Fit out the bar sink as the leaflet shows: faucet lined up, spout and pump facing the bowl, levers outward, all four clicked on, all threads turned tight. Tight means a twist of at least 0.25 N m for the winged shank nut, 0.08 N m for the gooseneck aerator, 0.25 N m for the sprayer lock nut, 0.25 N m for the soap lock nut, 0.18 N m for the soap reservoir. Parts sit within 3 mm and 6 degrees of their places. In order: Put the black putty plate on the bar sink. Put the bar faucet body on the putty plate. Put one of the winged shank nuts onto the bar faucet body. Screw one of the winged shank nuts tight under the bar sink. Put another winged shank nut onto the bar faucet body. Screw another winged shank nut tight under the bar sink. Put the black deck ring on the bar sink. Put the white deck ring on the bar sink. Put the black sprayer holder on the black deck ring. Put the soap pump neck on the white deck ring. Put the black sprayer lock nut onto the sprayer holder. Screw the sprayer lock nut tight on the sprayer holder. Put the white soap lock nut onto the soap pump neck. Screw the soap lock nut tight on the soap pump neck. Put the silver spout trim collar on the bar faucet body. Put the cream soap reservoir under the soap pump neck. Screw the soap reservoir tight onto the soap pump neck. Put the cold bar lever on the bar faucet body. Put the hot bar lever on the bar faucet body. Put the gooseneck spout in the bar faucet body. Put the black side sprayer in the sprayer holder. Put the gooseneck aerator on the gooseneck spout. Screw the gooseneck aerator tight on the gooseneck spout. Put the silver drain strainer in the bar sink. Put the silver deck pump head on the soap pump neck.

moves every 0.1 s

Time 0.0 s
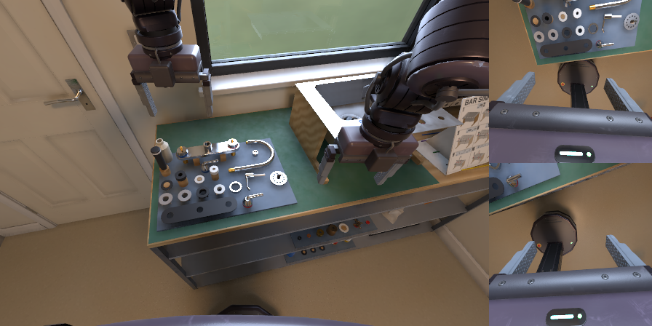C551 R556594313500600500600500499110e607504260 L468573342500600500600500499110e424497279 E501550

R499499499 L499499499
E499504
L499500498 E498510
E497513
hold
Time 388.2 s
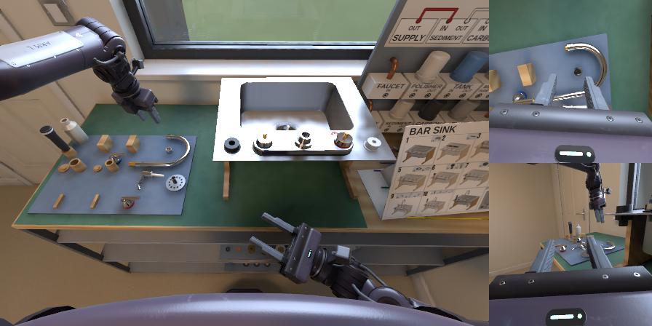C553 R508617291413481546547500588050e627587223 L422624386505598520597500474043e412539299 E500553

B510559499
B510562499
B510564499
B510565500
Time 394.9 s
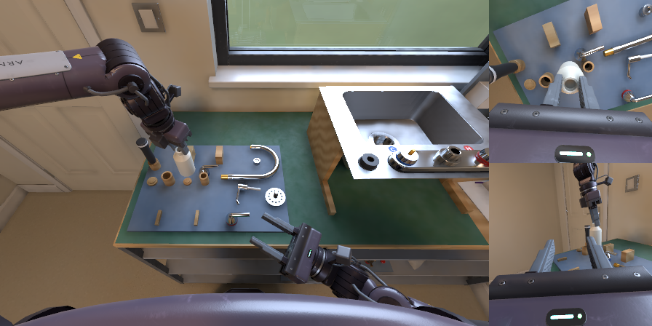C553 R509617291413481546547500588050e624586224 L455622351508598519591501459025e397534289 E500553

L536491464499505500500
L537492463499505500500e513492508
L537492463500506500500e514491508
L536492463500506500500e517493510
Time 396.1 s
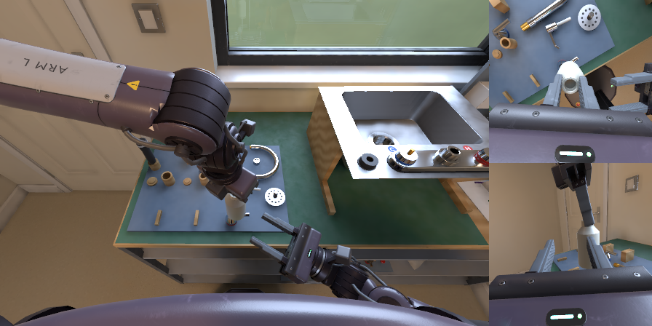C553 R508617292413481546547500588050e624587224 L497613310512598517581500441025e418525299 E500553

hold
L498499499
L499499499500501500500
hold
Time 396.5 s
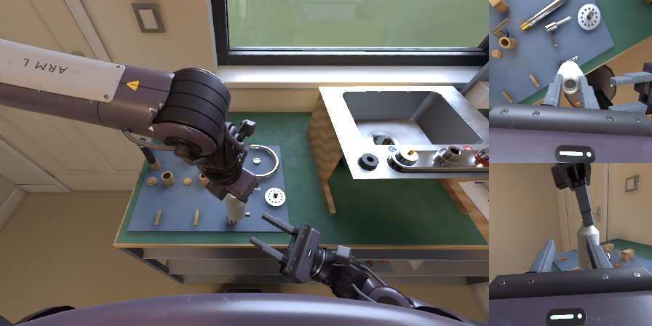C553 R509617292413481546547500588050e624587224 L497613310512598517581500441025e418525299 E500553

B500498500
B499493500
B498486500
B497479500
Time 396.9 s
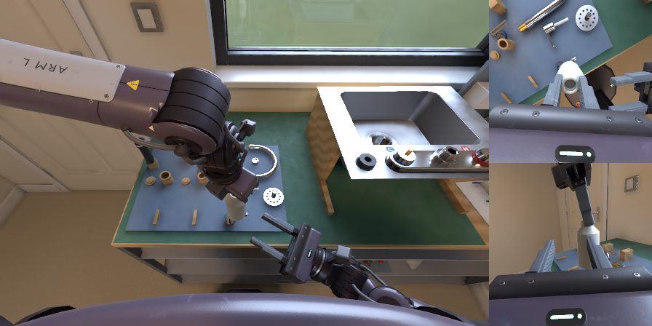C553 R509617291413481546547500588050e625587224 L497613310512598517580500441025e419525299 E500553

B496471500
B495465501
B494459501
B493454500
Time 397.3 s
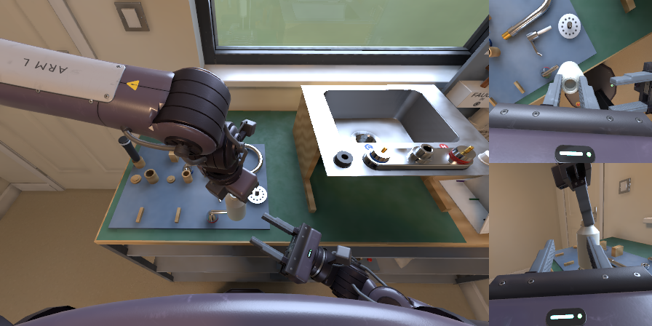C553 R509617291413481546547500588050e625587224 L497613310512598517580500441025e418525299 E500553

B492449500
B492446501
B492443501
B491440500
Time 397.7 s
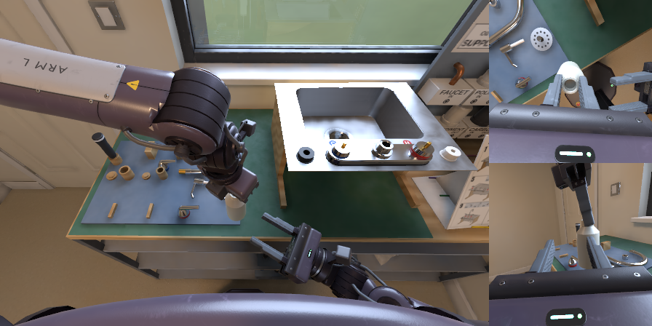C553 R509617292413481546547500588050e624587224 L497613310512598517580500441025e418525299 E500553

B491438500
B491438501
B491439501
B491440501
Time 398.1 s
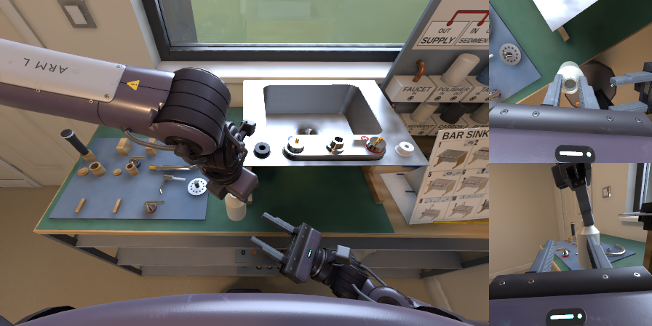C553 R508617292413481546547500588050e624587224 L497613310512598517580500441025e417525299 E500553

B491442501
B492445500
B492449500
B493453501
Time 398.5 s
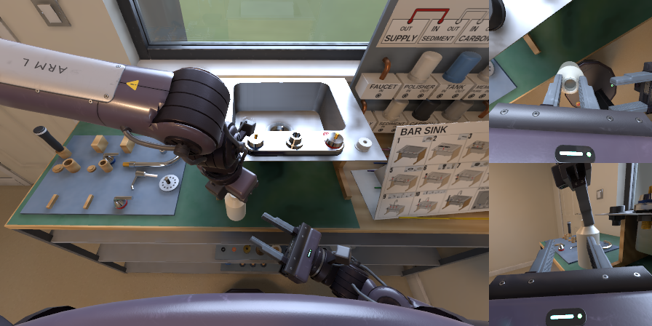C553 R508617292413481546547500588050e623587224 L497613310512598517580500441025e417525299 E500553

B494458501
B495464500
B496471500
B497477500
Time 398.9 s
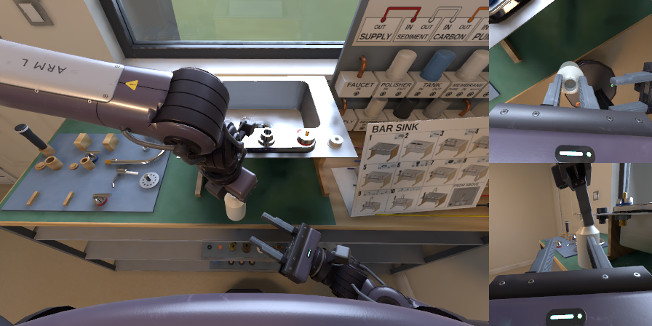C553 R508617292413481546547500588050e623587224 L496613310512598517580500441025e416526299 E500553

B497484500
B498492500
hold
hold
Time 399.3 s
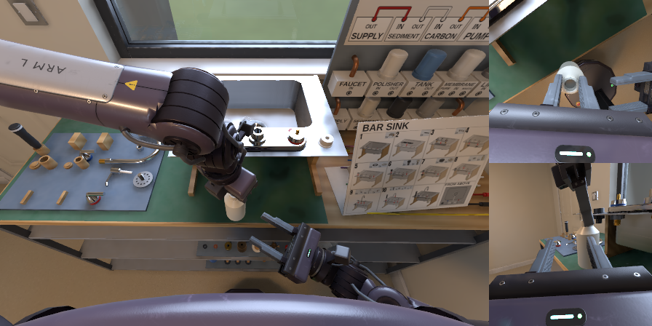C553 R508617292413481546547500588050e623587224 L496613310512598517580500441025e416526299 E500553

hold
hold
hold
hold
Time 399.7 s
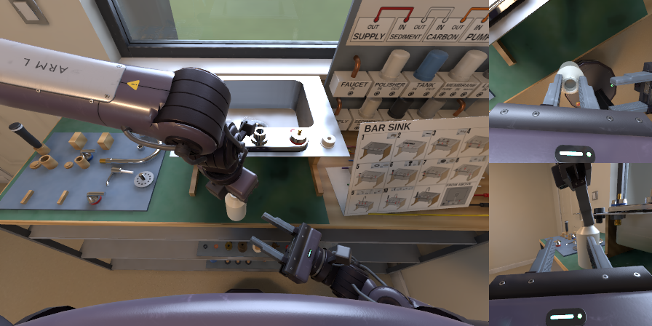C553 R509617292413481546547500588050e624587224 L497613310512598517580500441025e418525299 E500553

hold
hold
R496501505499502498518 L499500498
R493503512497505495500 L499500497500501499500
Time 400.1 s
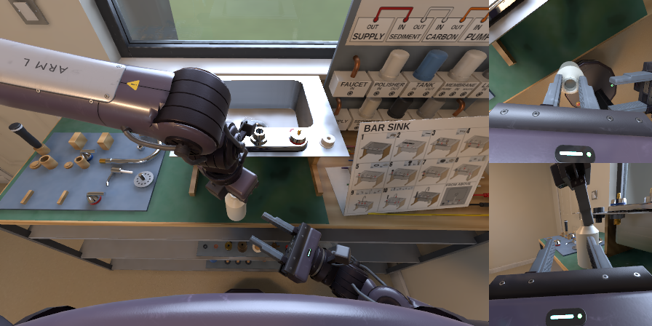C553 R508618293414482547548500588050e624587224 L497613310512598517580500441025e418525299 E500553

R490505518495507492500
R488505520494509491500
R489505518495508492500 L499499499
R492504513496506494500
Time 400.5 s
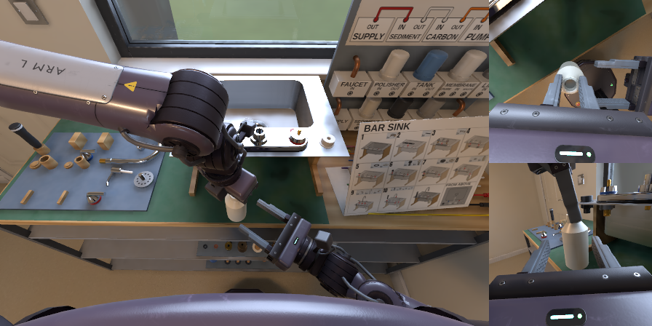C553 R504620301418496558558500582068e620593223 L497613309513598516580500440025e417526299 E500553

R496501506498503496500
hold
R500500499
hold
hold
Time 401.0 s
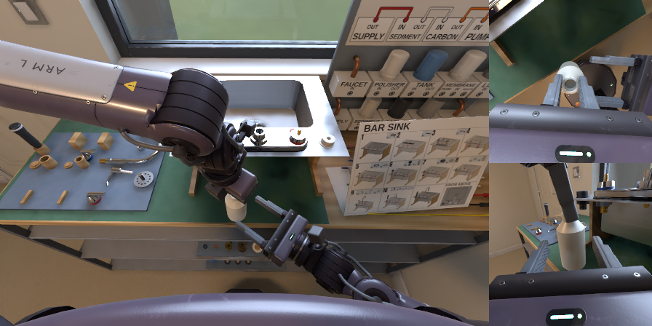C553 R503621303420500560560500580068e619594223 L497613309513598516580500440025e417526299 E500553

hold
hold
L498500499
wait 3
R496499502
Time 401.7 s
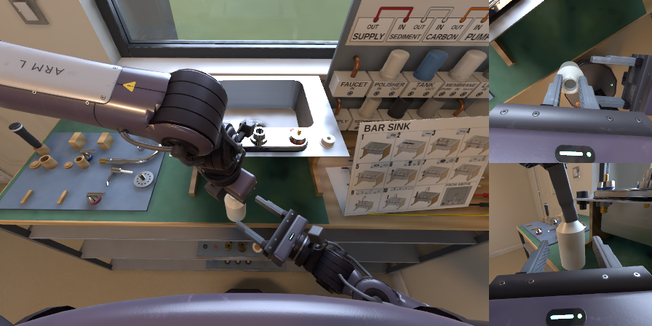C553 R503621303420500560560500580068e619594223 L497613309513598516580500440025e417526299 E500553

R492499504
R488500507
R485500510 L499499499
R484499511
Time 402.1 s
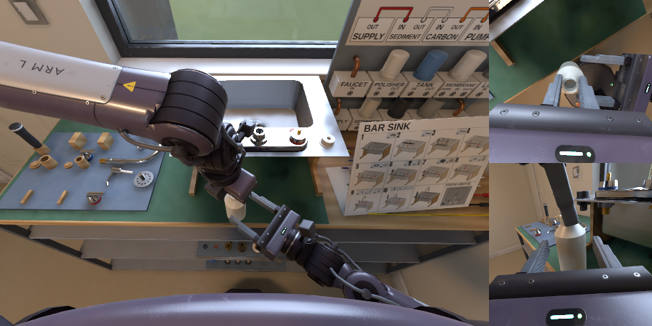C553 R498621307420500560560500580068e615600225 L497613309513598516580500440025e417526299 E500553

R485500510499500500500
R488500507
R491500504
R496499502
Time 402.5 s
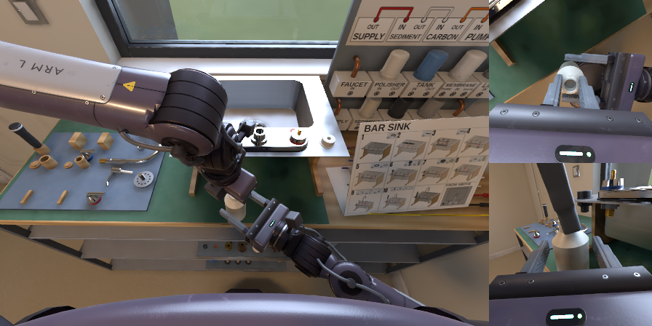C553 R493621310420500560560500580068e610606227 L497613309513598516580500440025e417526299 E500553

R499499500
hold
R499500499500500500460
R499499499500500500460
R500499499500500500460
hold
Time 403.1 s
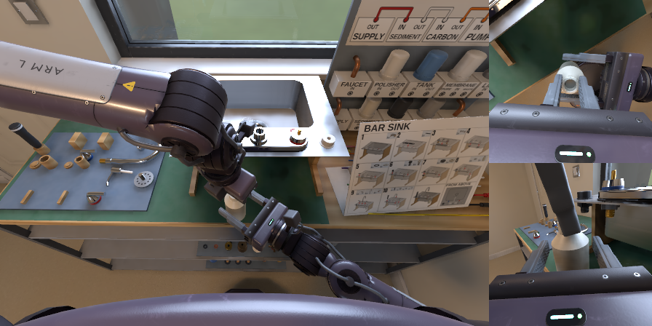C553 R493621311420500560560501580068e610606227 L497613309513598516580500440025e417526299 E500553

hold
R499500499501500500460
R499500499501500500490
R499499499500500500490
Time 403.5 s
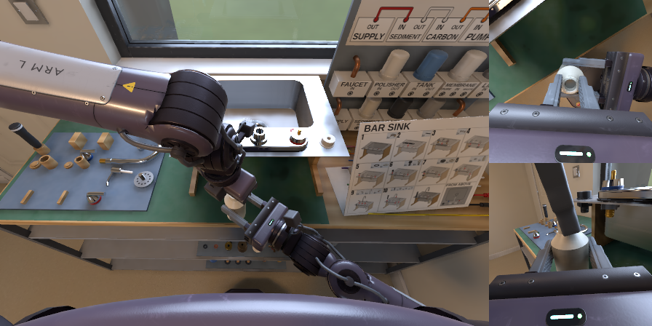C553 R493621311420500560560500580050e610607227 L497613309513598517580500440025e417526299 E500553

R499499499500500500490
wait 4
L500499499500500500515
hold
hold
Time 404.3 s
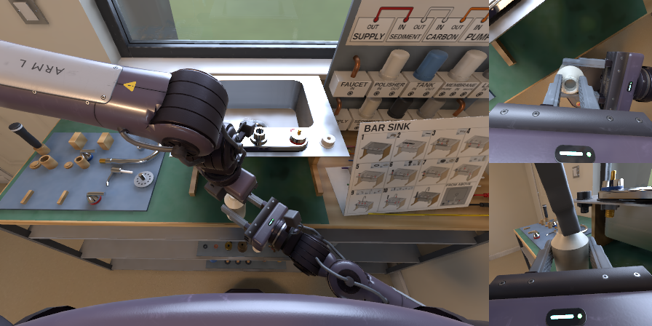C553 R493621311420500560560501580050e610607227 L497613309513598517580500440032e417526299 E500553

hold
hold
hold
L499497499
L499491499
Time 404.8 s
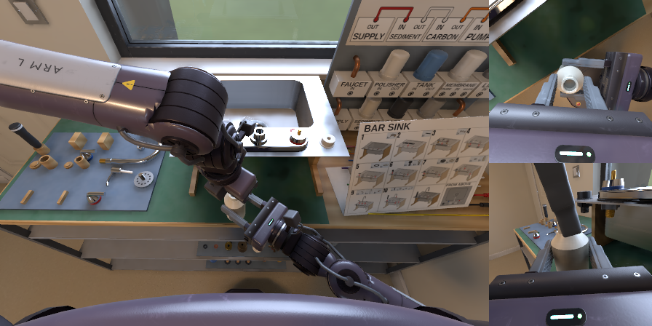C553 R492621311420500560560500580050e610607227 L497612309513598517580500440040e417525299 E500553

L499483498
R500500498 L499476498e497486492
L500476499e498479489
L500481499e500481489
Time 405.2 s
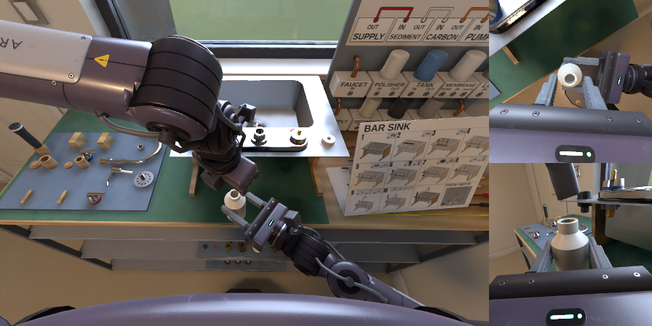C553 R493621311420500560560500580050e610607227 L497602309513598517580500440040e416519295 E500553

L500488499e500490494
hold
hold
hold
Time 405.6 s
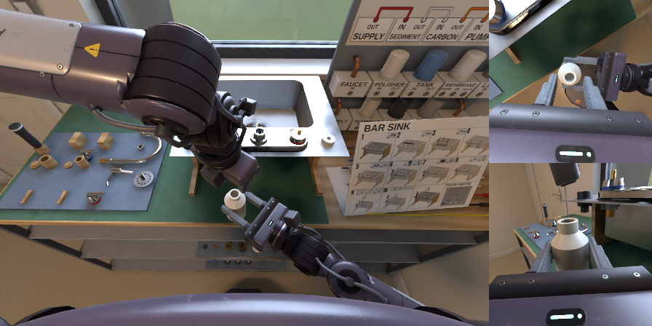C553 R493621311420500560560500580050e610607227 L497600309513598517580500440040e416517294 E500553

L499499499
R502499500500502500500 L503496501500500499507
R507500503500505500500 L509491504501502499500
R513501506500508500500 L516485509502504498500
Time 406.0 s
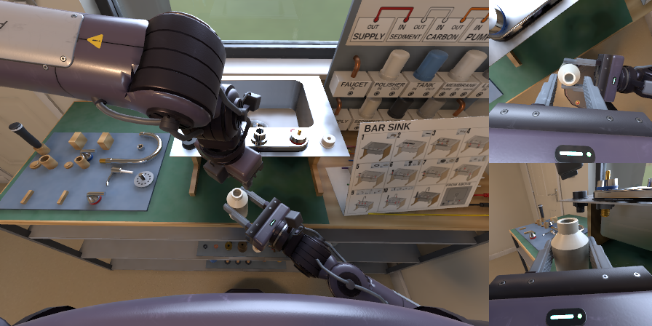C553 R495621312423500564564500577050e610606226 L500598311514597517579499438040e417516294 E500553

R519503509500512500500 L524479514504505497500
R524504512500515500500 L531475517504506497500
R527504513500516500500 L535475520504507496500e522489501
R528504513500517500500 L538479522505507495500
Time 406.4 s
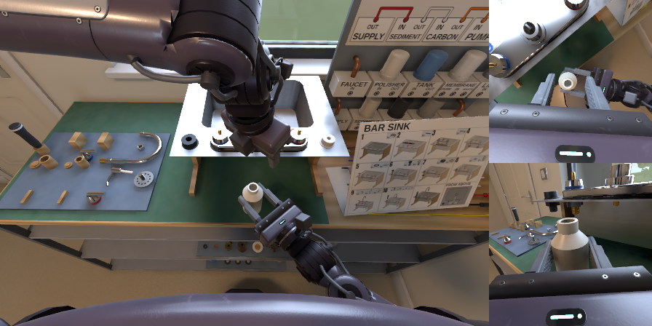C553 R506623318439500579579501561050e608606220 L514587320521595521572499431047e425512295 E500553

R528504513500518500500 L539485523505507495500
R529504513500518500500 L540491524505507495500
R529504513500518500500 L541496525505507495500
R529504513500518500500 L542502525505507495500e530506508
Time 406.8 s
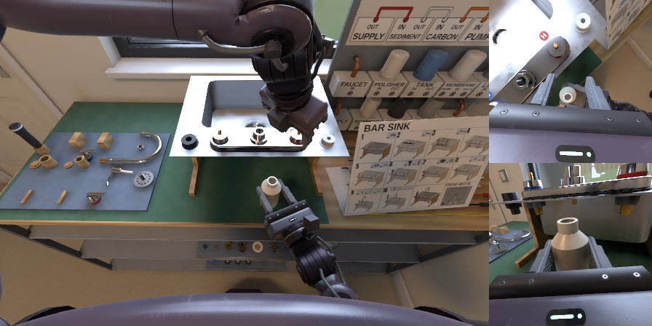C553 R519625324463500593593501537050e603609213 L532584331531592525564499423047e437512298 E500553

R528504512500518499500 L541508524505507495500e529509508
R528503511500518500500 L539514523504507494500e527515509
R528503511500517500500 L537520521504507494500e525520510
R529504512500517500500 L533525519504507494500e523521509
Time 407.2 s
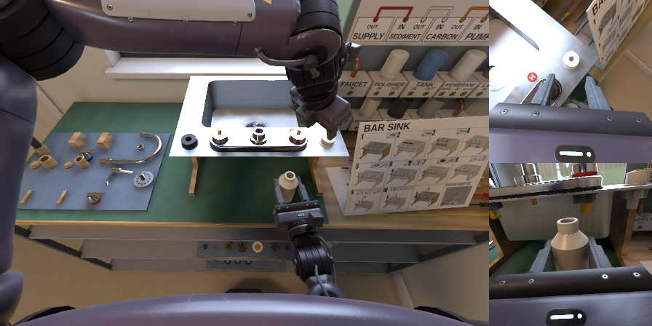C553 R532627330489500599599500511050e594613209 L550592342540588526555499417047e450518301 E500553

R529504511500518500500 L528527516503506495500
R528504510500518500500 L520526511503504496500
R528503510500518500500 L512523507502502497500
R527503510500517500500 L505519503501501498500
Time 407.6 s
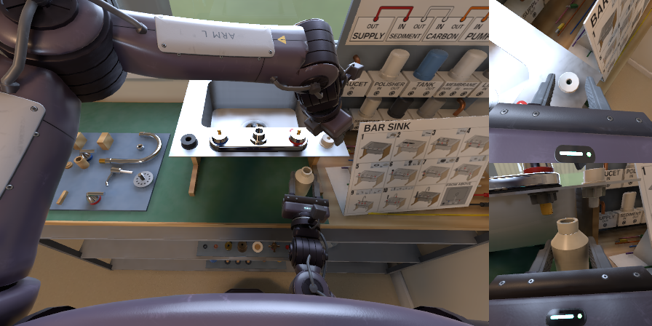C553 R545629335516501599599501484050e582619208 L558603347546585526551499414047e457526304 E500553

R525502509500515500500 L501514500
R521502506500513500500e483508510 L499508498500500500460
R515502504500510500500e487506509 L499502498500500500460
R509501502500506500500 L499500499500500500460
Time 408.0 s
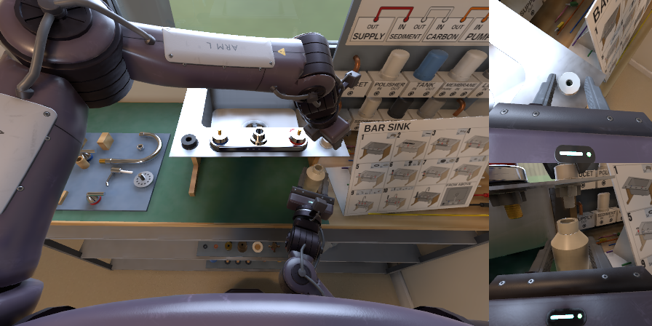C553 R554630338533501594594501467050e574622211 L559606347546585526550499414038e457529305 E500553

L498500499500500500460
L499500497500500500469
hold
hold
R501499503500501499500
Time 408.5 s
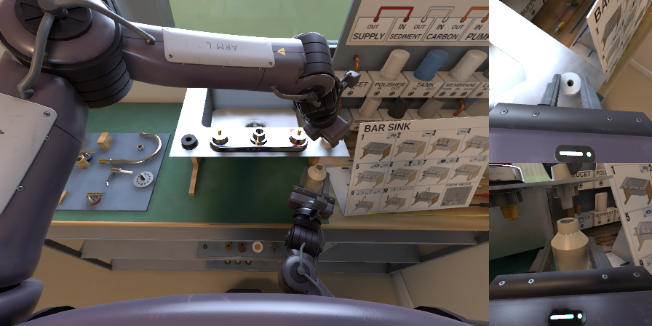C553 R555630338535501594594501465050e573623212 L559606347546585526550500414031e458529305 E500553

R503499508501503499500
R505498514501504499500
R505498517500504500500
R506498517500503500500
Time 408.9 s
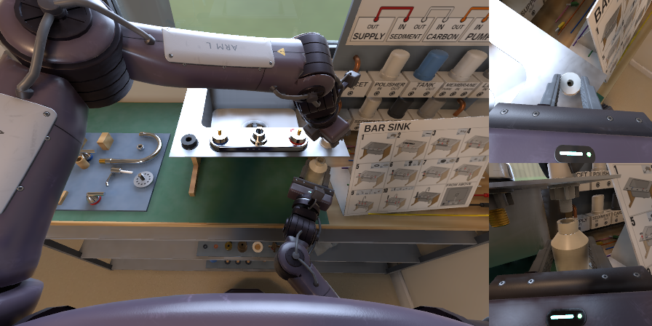C553 R557630345540500592592500460050e569625217 L559606347546585526550500414031e457529305 E500553

R506496514500502500500
R504495510500502500500
R502494505
R500494501
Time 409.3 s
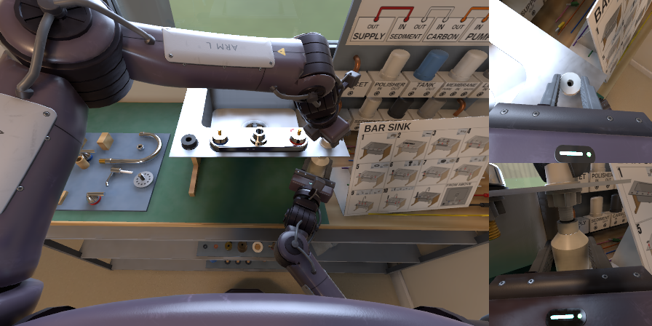C553 R559629349542500591591500458050e567626221 L559606347546585526551500414031e458529305 E500553

R500495500
hold
hold
R499495499
R499495499501499500500
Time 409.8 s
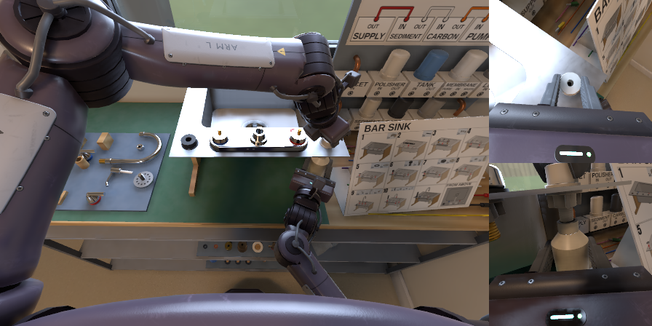C553 R559628349542501591591500458051e567626221 L559606347546585526551500414031e457529304 E500553

R499495499501493500500
R499496498501487499500
R498496498501485499500
R498496498501485499500
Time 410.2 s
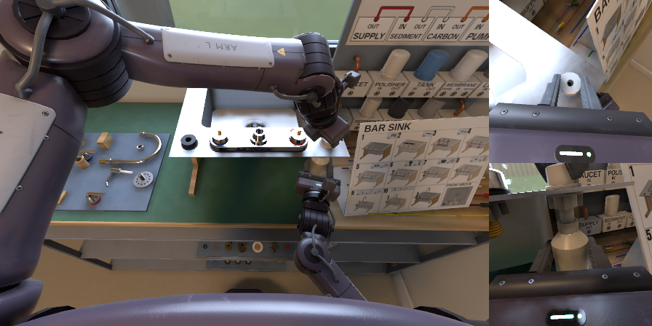C553 R558628349524501597597500476050e578623218 L558606346546585527550500414031e457529304 E500553

R498496498502485499500
R498496498502484500500
R497496498501484500500
R497496498501484500500
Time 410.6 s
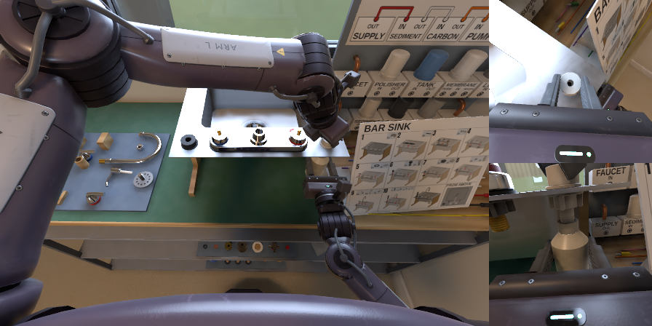C553 R557628350500501600600500500050e594616216 L558606346546585527551500414031e457529304 E500553

R497496497501484500500
R497496497501486500500
R498497497501491500500
R499499497
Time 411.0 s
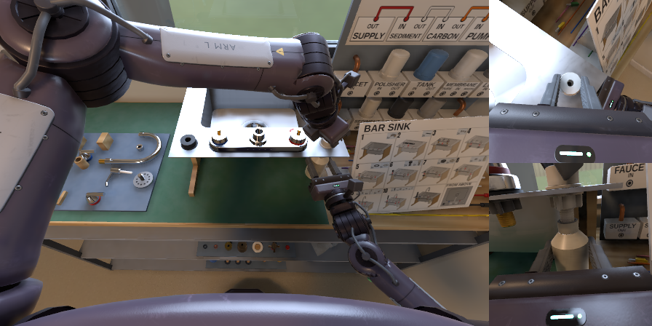C553 R556628349482501598598500518050e605608217 L558606346546585527551500414031e456529304 E500553

R499500498
R499502498e500501504
hold
hold
R499501497
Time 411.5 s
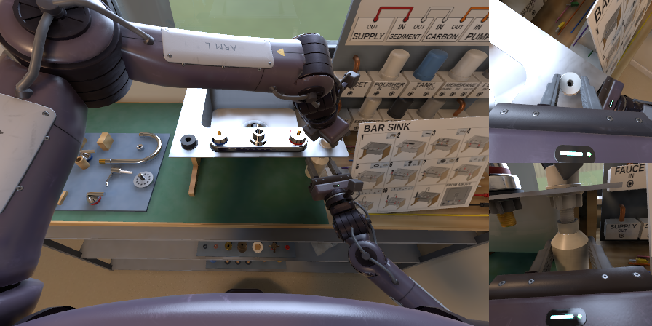C553 R557628350482500598598500518050e606608218 L558606347546585527551500414031e457529305 E500553

R499499497501500500510
R499499498501500500507
hold
hold
R500500497500501500500
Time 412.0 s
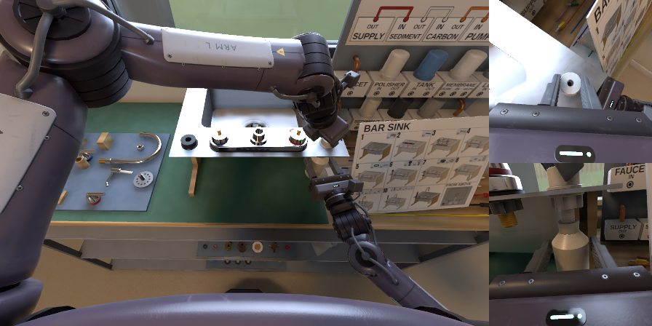C553 R556628350482500598598500518057e606608218 L558606347546585527551500414031e457529305 E500553

R501499496500505499500
R501498494500510499500
R500498492500511500500
R499499492500510500500
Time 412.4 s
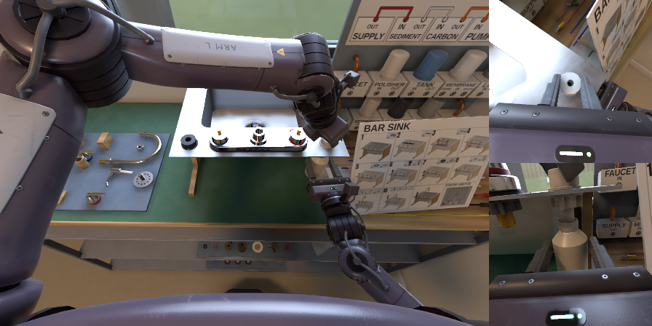C553 R557628348494500600600500506057e600612215 L558606347546585527551500414031e457529305 E500553

R497499495501507500500
R495499500
R496499511
R497498521
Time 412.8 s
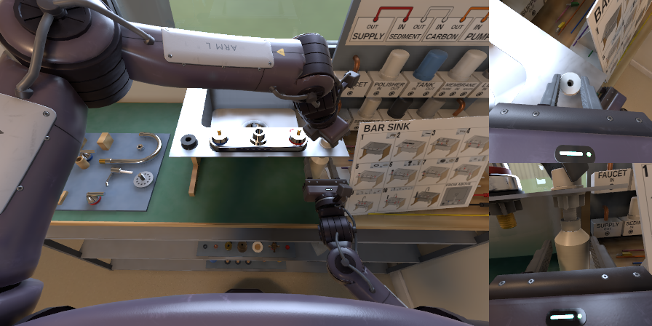C553 R556628349501499600600500499058e595615216 L558606347546585527551500414031e457529305 E500553

R497499526
R498499525
R502499515
R506499502
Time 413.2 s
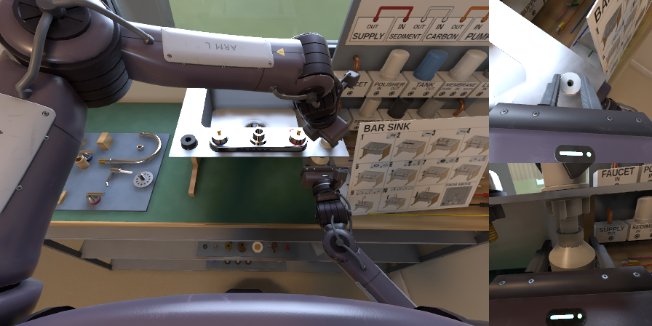C553 R557628358500499600600500500057e593618223 L558606347546585527551500414031e457529305 E500553

R506499488
R502499477
R501498472
R500499473
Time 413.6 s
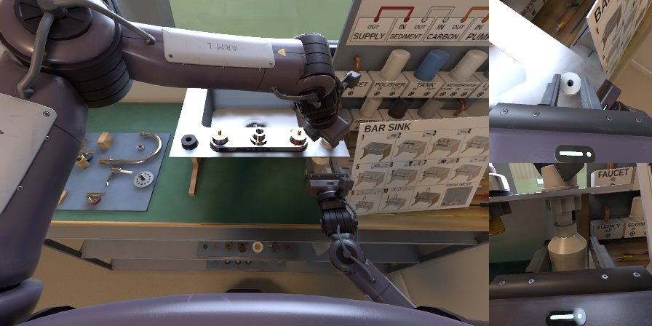C553 R558628350500500600600500500058e596615217 L559606347546585527551500414031e457529305 E500553

R496499483
R491499496
R492499510e496507513
R496499521
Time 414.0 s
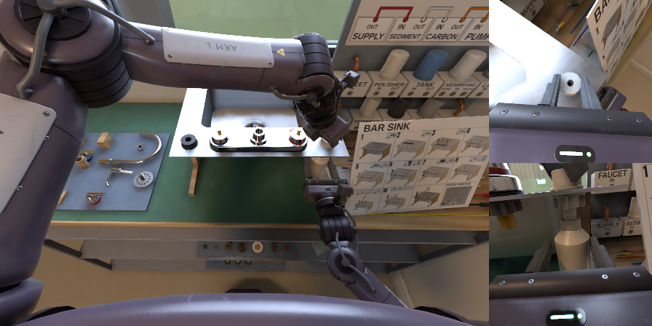C553 R556628349501499600600500499058e595615216 L558606347546585527551500414031e457529305 E500553

R497499526
R498499525
R502499515
R506499503
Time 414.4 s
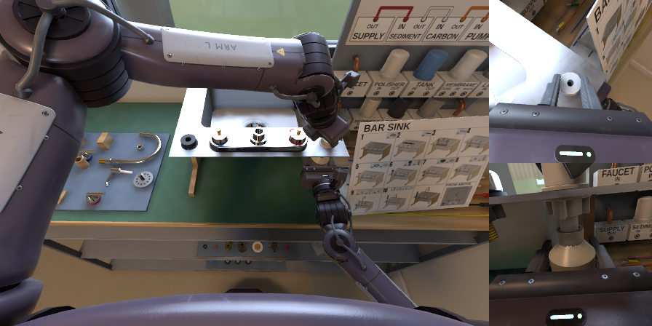C553 R557628358500499600600500500057e593618223 L558606347546585527551500414031e457529305 E500553

R506499488
R502499476
R501498472
R500499473
